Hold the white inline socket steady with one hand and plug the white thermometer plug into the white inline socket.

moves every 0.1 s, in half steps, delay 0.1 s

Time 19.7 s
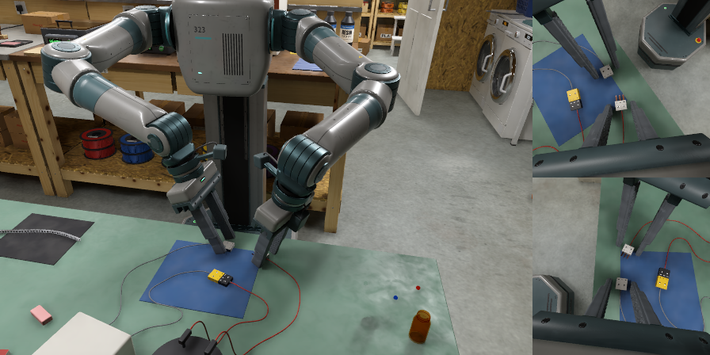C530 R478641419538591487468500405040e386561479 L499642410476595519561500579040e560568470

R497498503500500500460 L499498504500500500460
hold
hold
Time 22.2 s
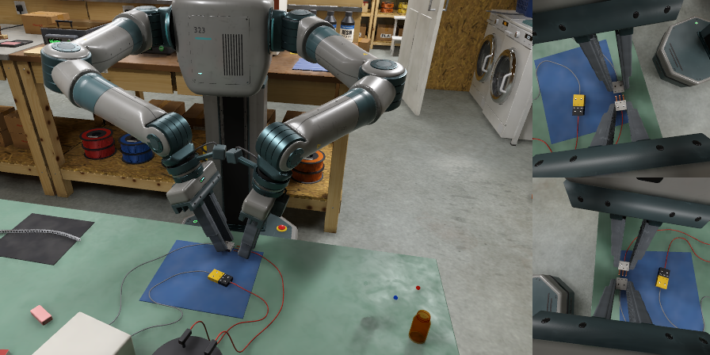C530 R478641419538591487468500405023e386561479 L489642415476597509533500594023e564567471

hold
L494498503
L493498504
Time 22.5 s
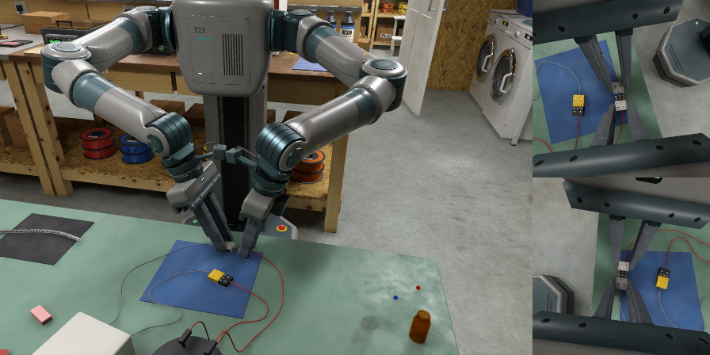C530 R478641419538591487468500405023e386561479 L489642415476597509533500594023e564567471

L490498504
L490498504
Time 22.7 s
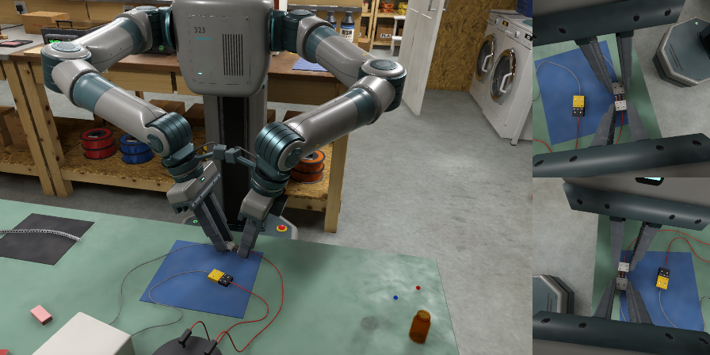C530 R478641419538591487468500405023e386561479 L489642415476597509533500594023e563567471

L489498506
L484498507
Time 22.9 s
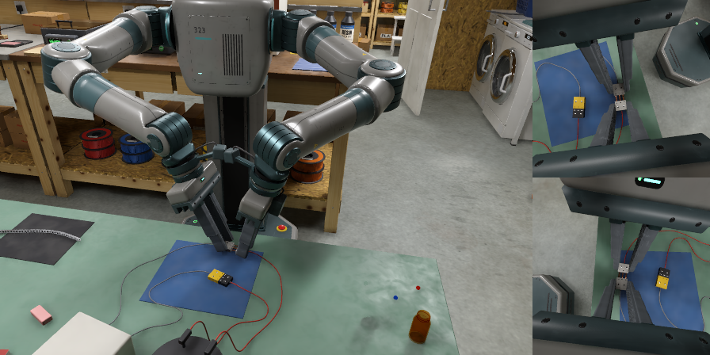C530 R478641419538591487468500405023e386561479 L488642415476597509533500594023e563567471

L483498508
R501498501499500499500 L479498510500500503500
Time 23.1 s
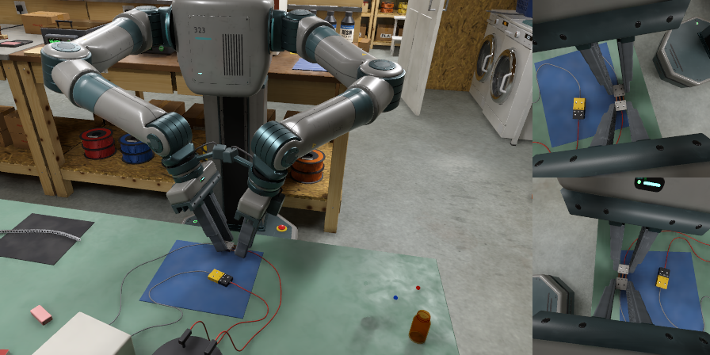C530 R478641419538592487468500405023e386561479 L487642416476597509533500594023e563567471

R504498501 L479498510
R506498500 L479498510
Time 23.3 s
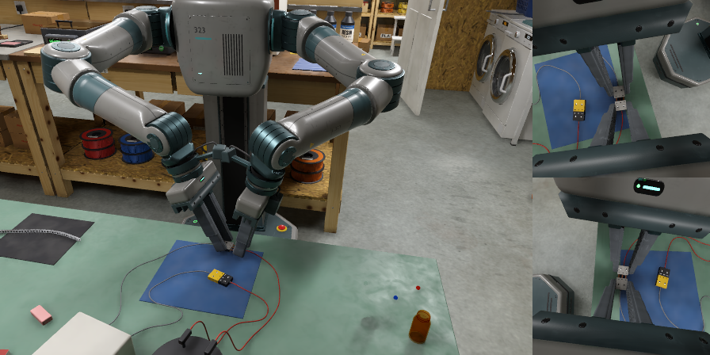C530 R478641419538592487468500405023e386561479 L486642416476597509533500594023e562567471

R508498500499500496500 L479498510
R510500499 L479498510501502504500
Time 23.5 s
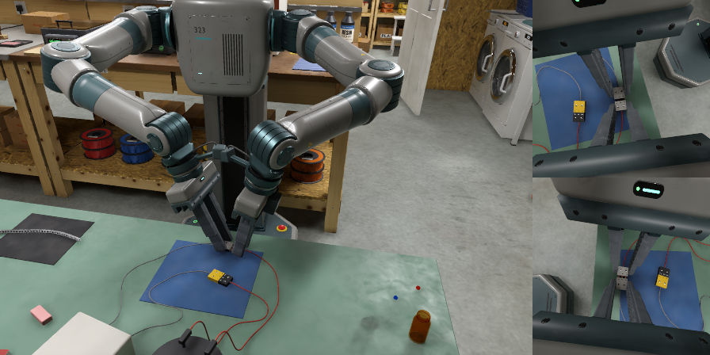C530 R478641419538592487468500405023e386561479 L486642416476597508532500595023e562567471

hold
hold
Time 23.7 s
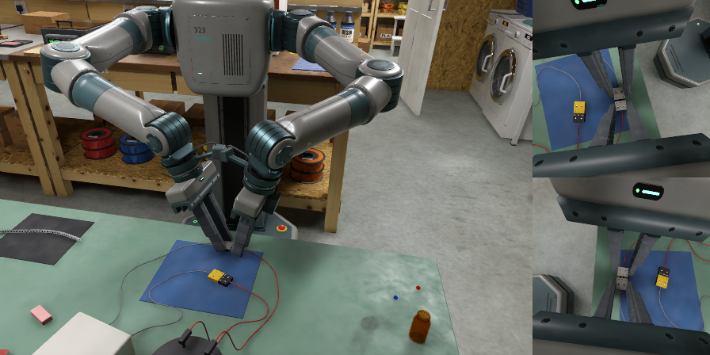C530 R478641419538591487468500405023e386561479 L486642416476597508533500595023e562567470

R507498501 L490498504
R504498501499500499500 L497498503500500503500
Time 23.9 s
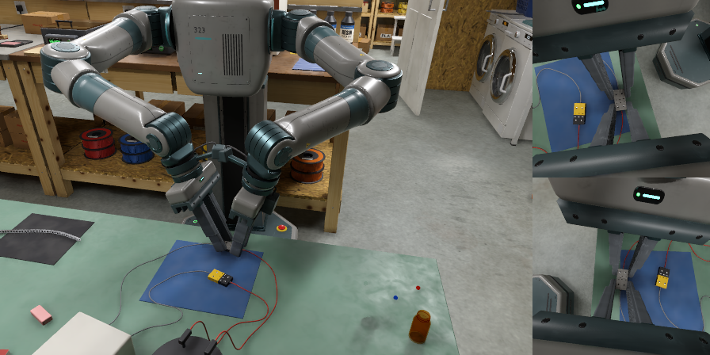C530 R478641419539591487468500405023e386561479 L485642417476597509533499594023e561567470

R501498501500500500500 L501498501499500501500
R500498503 L504498501
